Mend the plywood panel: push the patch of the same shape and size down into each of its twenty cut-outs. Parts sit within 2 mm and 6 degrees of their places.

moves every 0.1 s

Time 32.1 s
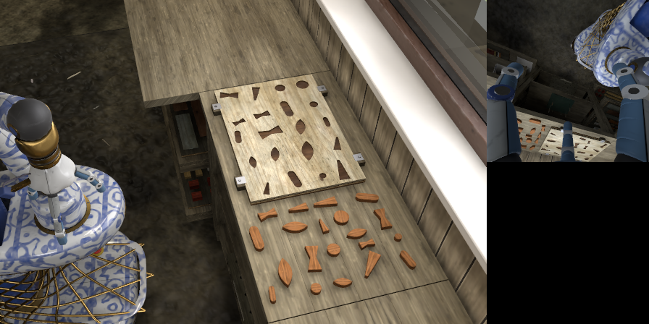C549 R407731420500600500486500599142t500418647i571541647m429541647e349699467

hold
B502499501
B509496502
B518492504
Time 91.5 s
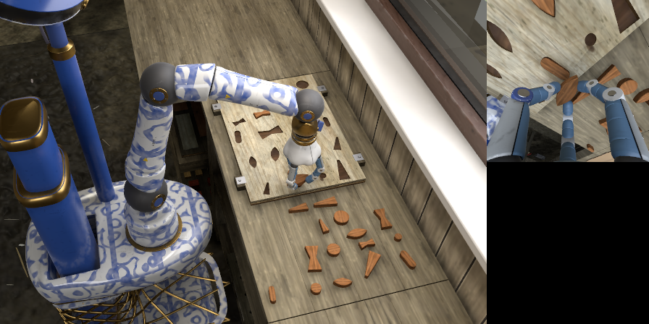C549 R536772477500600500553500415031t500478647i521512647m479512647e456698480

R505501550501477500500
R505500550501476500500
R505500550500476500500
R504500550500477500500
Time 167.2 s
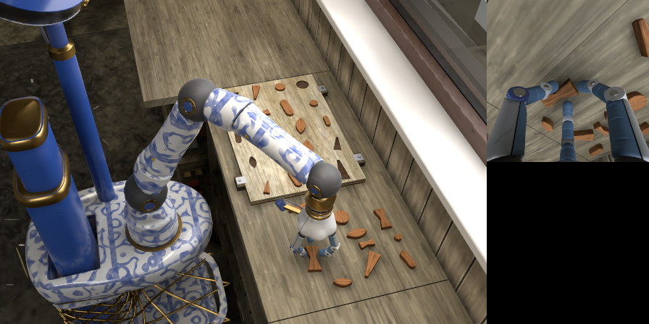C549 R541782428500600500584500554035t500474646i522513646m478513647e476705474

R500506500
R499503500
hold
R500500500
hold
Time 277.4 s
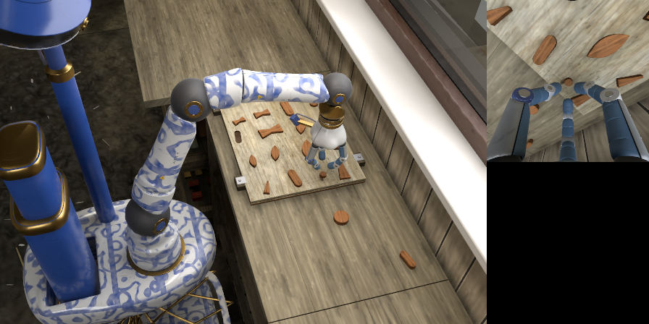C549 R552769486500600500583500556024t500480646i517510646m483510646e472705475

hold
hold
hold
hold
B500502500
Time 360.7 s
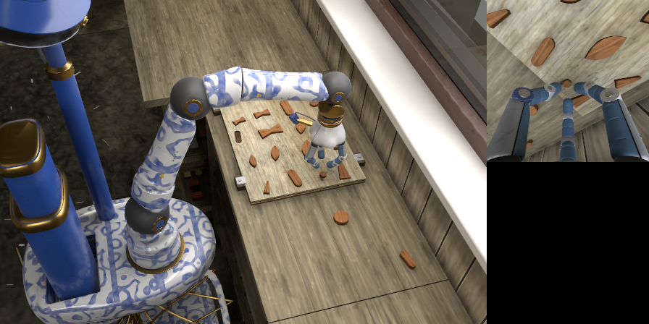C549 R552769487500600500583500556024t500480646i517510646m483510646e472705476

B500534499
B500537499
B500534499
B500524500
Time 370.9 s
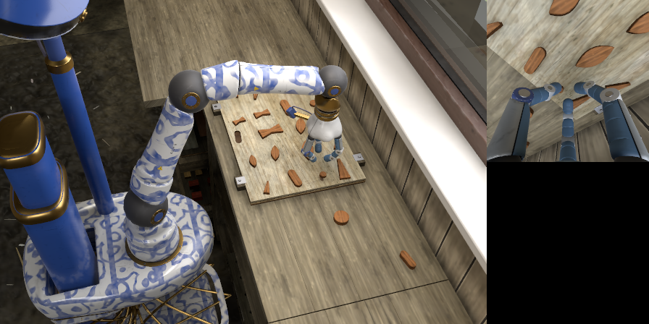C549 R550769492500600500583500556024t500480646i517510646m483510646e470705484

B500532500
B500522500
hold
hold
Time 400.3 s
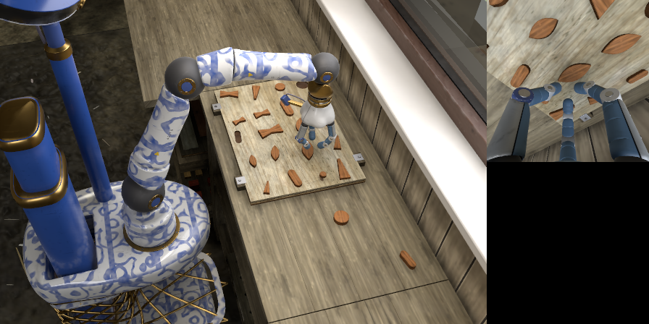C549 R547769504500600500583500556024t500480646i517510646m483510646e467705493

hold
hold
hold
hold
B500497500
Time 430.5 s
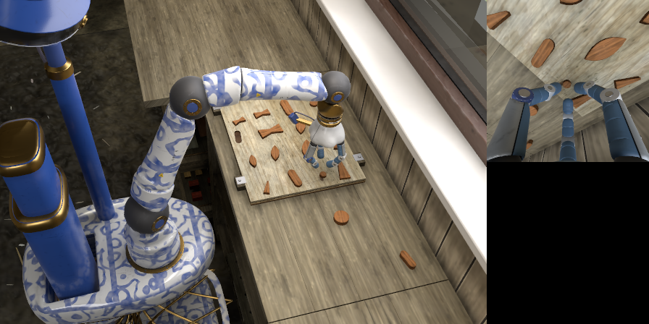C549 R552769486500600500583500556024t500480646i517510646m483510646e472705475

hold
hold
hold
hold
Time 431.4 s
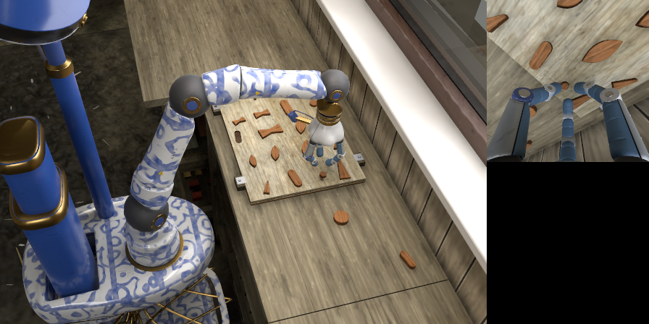C549 R551769490500600500583500556024t500480646i517510646m483510646e471705480

B500536500
B500531500
B500520500
hold
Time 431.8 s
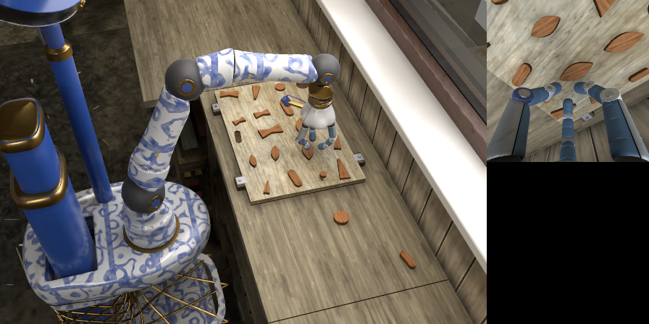C549 R547769504500600500583500556024t500480646i517510646m483510646e467705492

hold
hold
hold
hold
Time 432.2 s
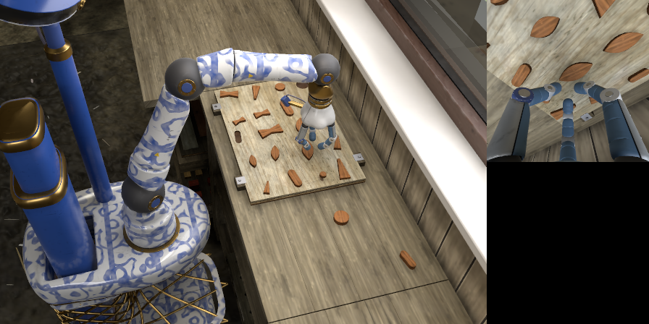C549 R547769503500600500583500556024t500480646i517510646m483510646e467705492

hold
B500493500
B500480500
B500466500
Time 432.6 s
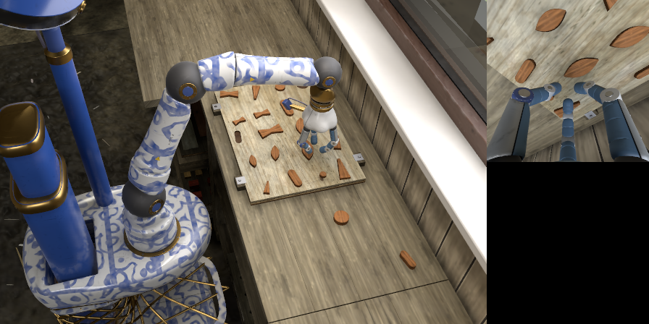C549 R549769498500600500583500556024t500480646i517510646m483510646e468705489

B500460500
B500464501
B500477501
hold
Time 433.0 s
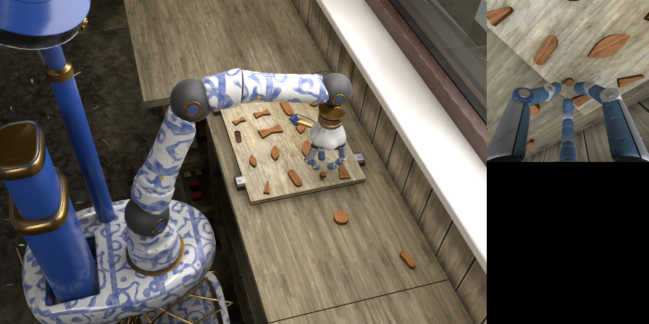C549 R552769485500600501583500556024t500480646i517510646m483510646e472705475

hold
hold
hold
hold
hold
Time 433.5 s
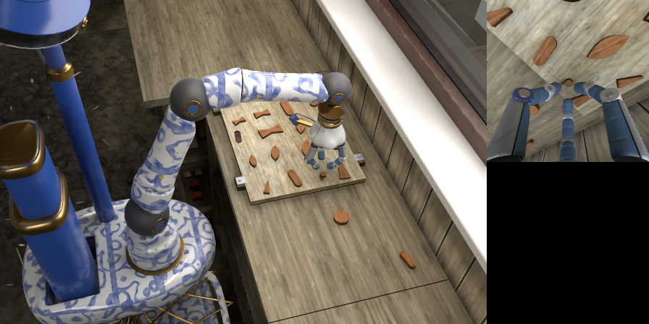C549 R552769486500600500583500556024t500480646i517510646m483510646e472705475

B500502500
B500511500
B500524500
B500534500
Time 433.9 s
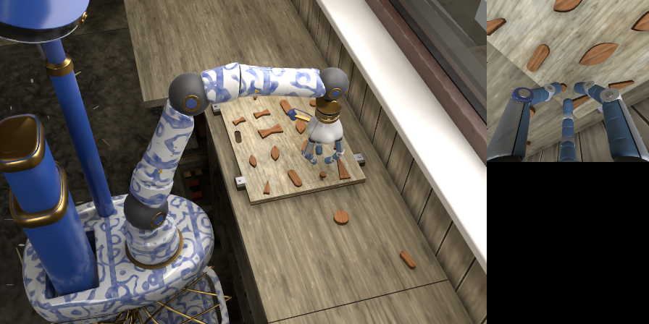C549 R550769492500600500583500556024t500480646i517510646m483510646e471705479

B500537500
B500532500
B500521499
hold
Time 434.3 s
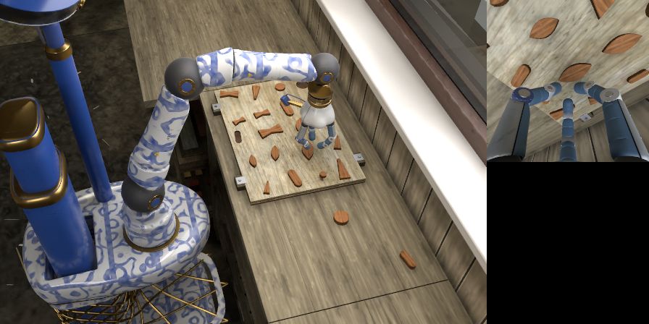C549 R547769504500600500583500556024t500480646i517510646m483510646e467705492

hold
hold
hold
hold
hold
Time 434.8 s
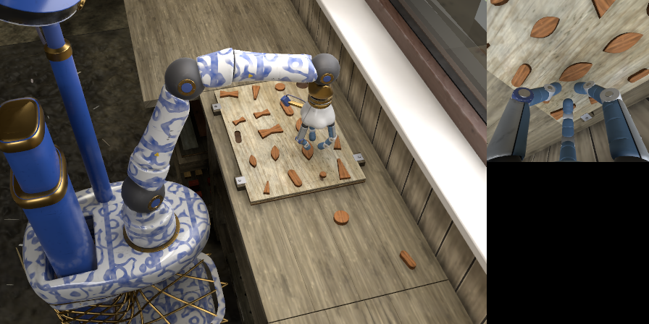C549 R547769503500600500583500556024t500480646i517510646m483510646e467705492

B500498500
B500488500
B500474500
B500463500
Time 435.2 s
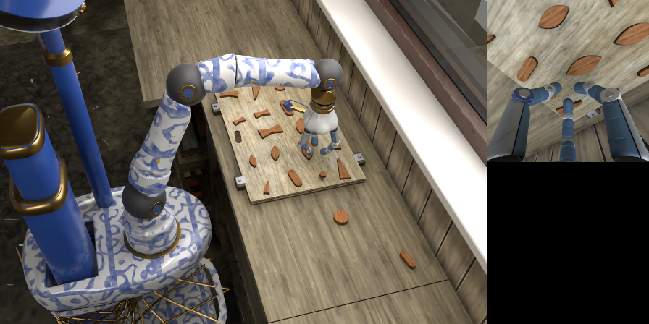C549 R549769496500600500583500556024t500480646i517510646m483510646e469705487

B500462501
B500469501
B500483500
hold
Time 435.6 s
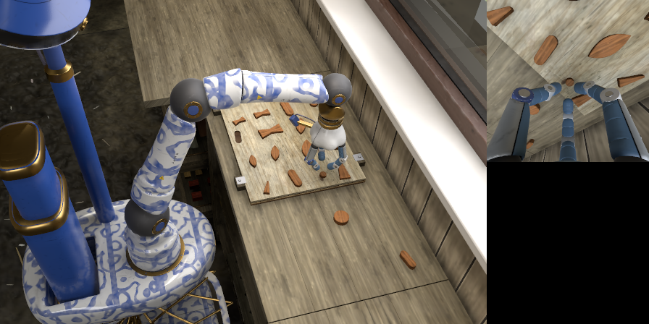C549 R552769485500600501583500556024t500480646i517510646m483510646e472705475

hold
hold
hold
hold
hold
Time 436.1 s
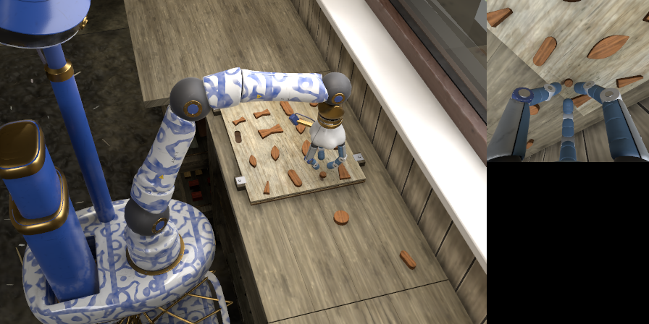C549 R552769486500600500583500556024t500480646i517510646m483510646e472705475

B500505500
B500516500
B500529500
B500536500
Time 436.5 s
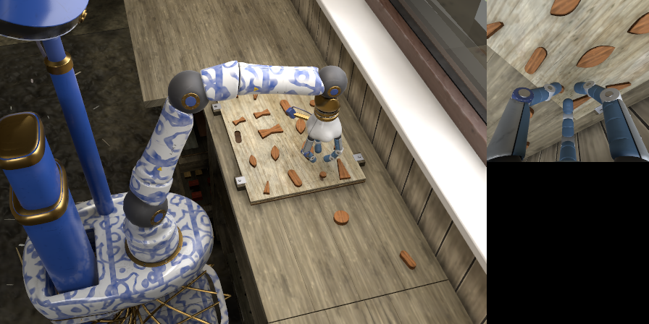C549 R550769492500600500583500556024t500480646i517510646m483510646e470705481

B500536500
B500528500
B500515500
hold
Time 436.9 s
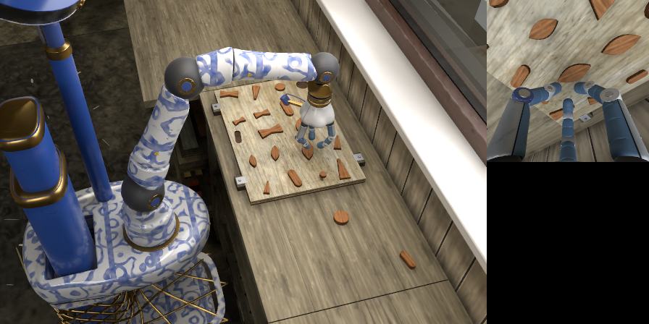C549 R547769504500600500583500556024t500480646i517510646m483510646e467705493

hold
hold
hold
B500499500
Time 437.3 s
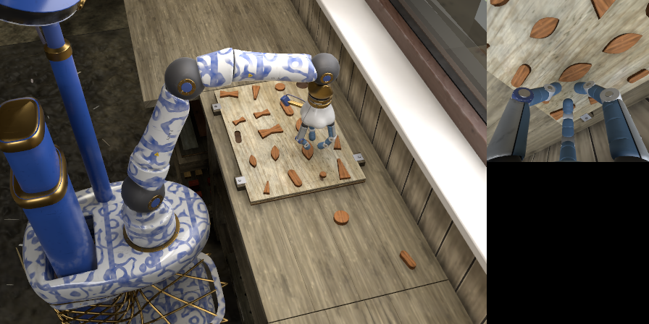C549 R547769504500600500583500556024t500480646i517510646m483510646e467705493

B500490500
B500475500
B500463500
B500460500
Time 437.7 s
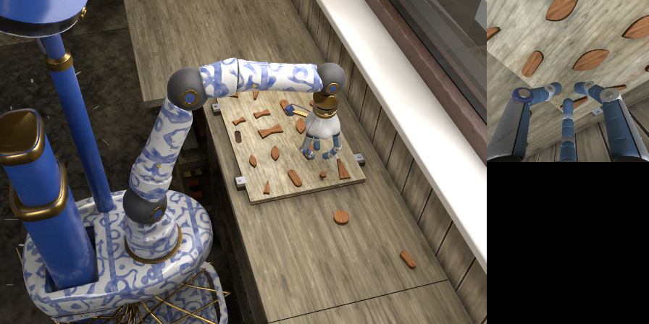C549 R550769492500600500583500556024t500480646i517510646m483510646e470705484

B500466500
B500480500
hold
hold
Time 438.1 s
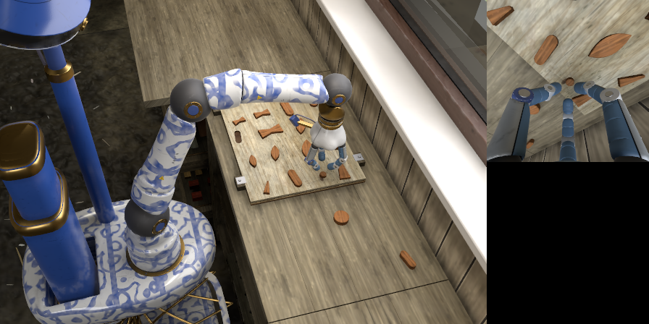C549 R552769485500600500583500556024t500480646i517510646m483510646e472705474

hold
hold
hold
B500501500
B500508500
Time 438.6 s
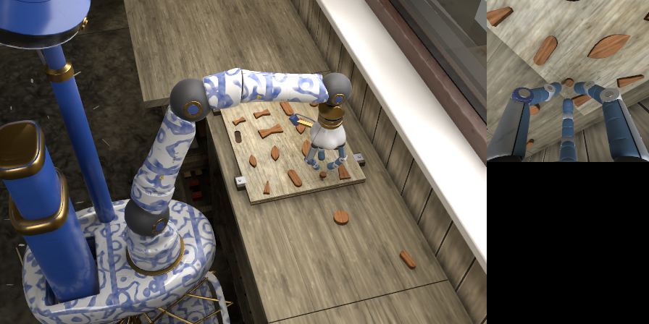C549 R552769486500600500583500556024t500480646i517510646m483510646e472705475

B500520500
B500532500
B500537500
B500535500
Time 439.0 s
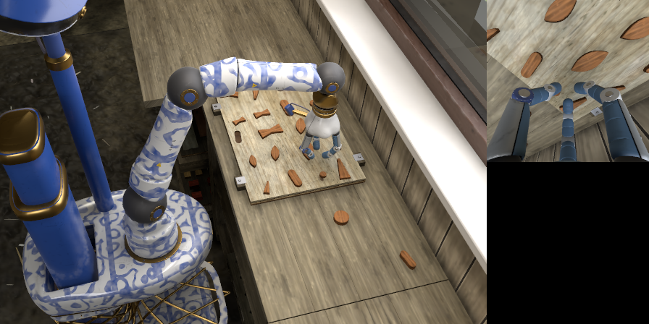C549 R549769495500600500583500556024t500480646i517510646m483510646e469705486

B500527500
B500514500
hold
hold
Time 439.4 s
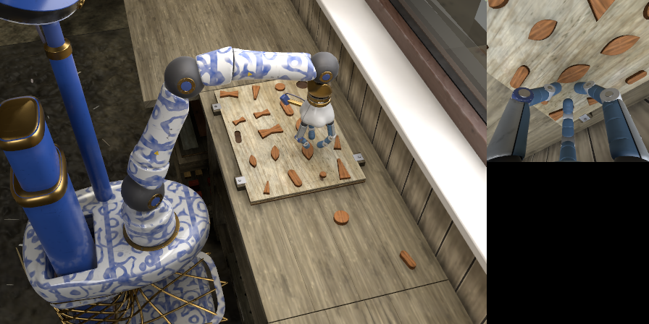C549 R547769505500600500583500556024t500480646i517510646m483510646e467705493

hold
hold
hold
B500497500
B500487500
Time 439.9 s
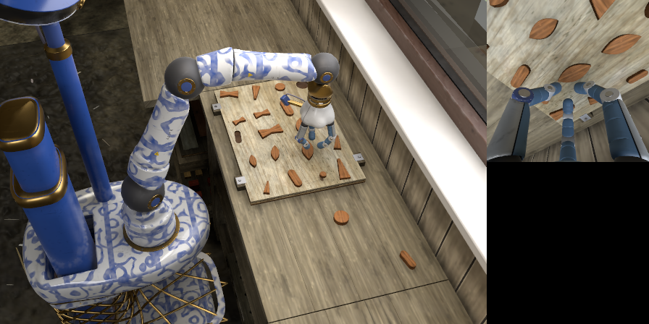C549 R547769504500600500583500556024t500480646i517510646m483510646e467705493

B500473500
B500462499
B500460499
B500467500
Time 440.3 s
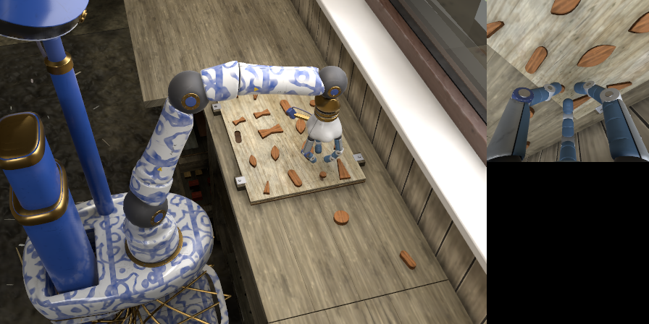C549 R551769489500600500583500556024t500480646i517510646m483510646e471705479

B500480500
hold
hold
hold
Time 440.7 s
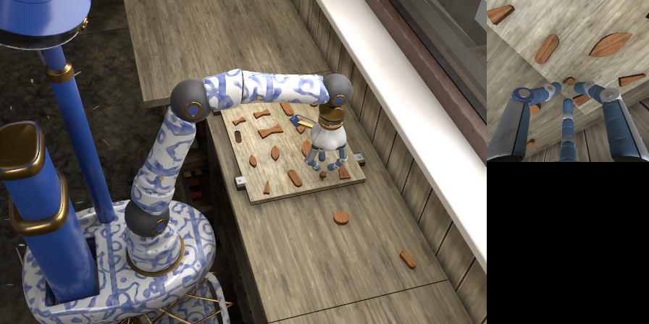C549 R552769485500600500583500556024t500480646i517510646m483510646e472705474

hold
hold
hold
B500504500
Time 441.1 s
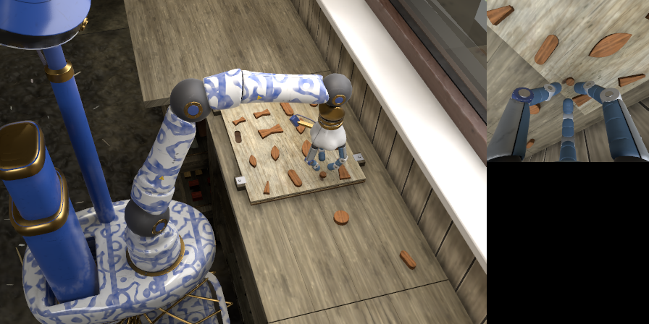C549 R552769485500600500583500556024t500480646i517510646m483510646e472705474

B500514500
B500526500
B500535500
B500537500
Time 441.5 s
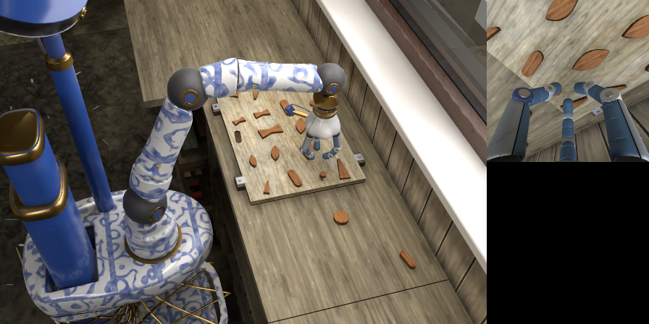C549 R549769497500600500583500556024t500480646i517510646m483510646e470705484

B500532500
B500521500
hold
hold
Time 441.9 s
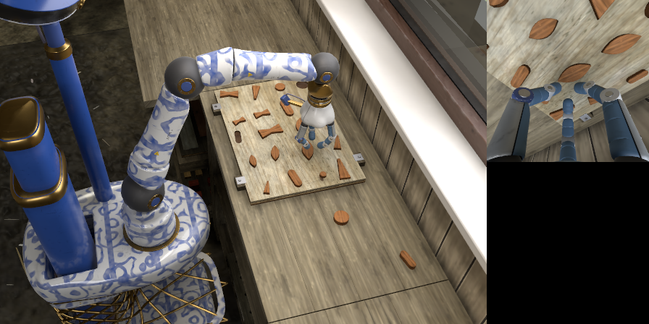C549 R547769504500600500583500556024t500480646i517510646m483510646e467705493

hold
hold
hold
hold
B500498500
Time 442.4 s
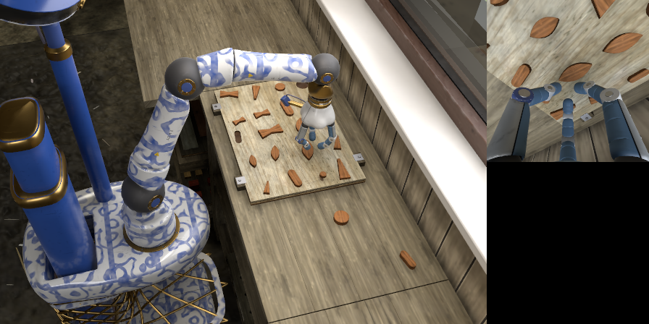C549 R547769503500600500583500556024t500480646i517510646m483510646e467705493

B500489500
B500474501
B500463501
B500461501
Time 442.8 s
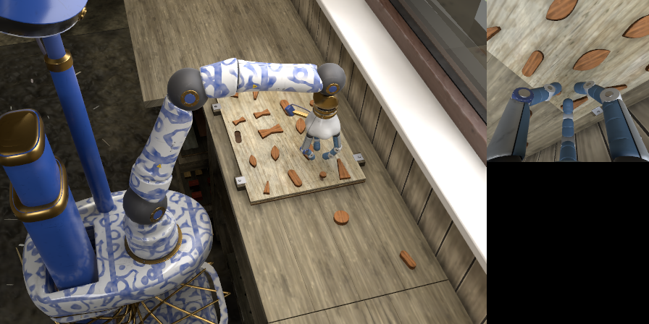C549 R550769492500600500583500556024t500480646i517510646m483510646e470705483

B500468500
B500482500
hold
hold
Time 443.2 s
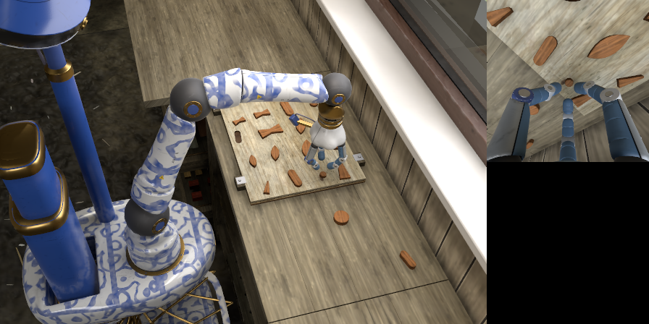C549 R552769486500600500583500556024t500480646i517510646m483510646e472705475

hold
hold
hold
B500501500
B500509500
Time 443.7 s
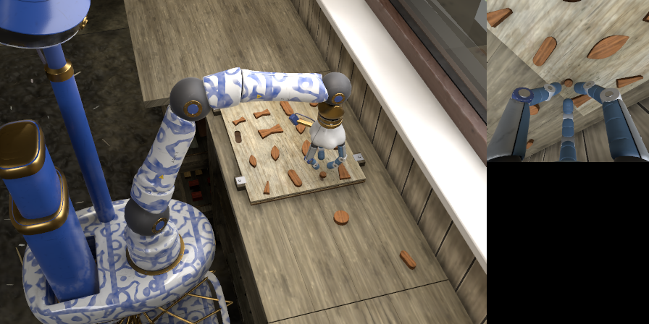C549 R552769486500600500583500556024t500480646i517510646m483510646e472705475

B500521500
B500532500
B500537500
B500534500
